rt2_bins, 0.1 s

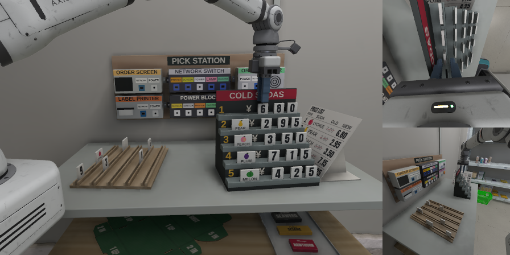R 578 -506 233, 0 0 -100, -96 -26 0, 19. Camera -226 -404 337, 96 15 -24, 15 -99 -1

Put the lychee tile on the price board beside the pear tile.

0 121 140 133 128 128 137 210
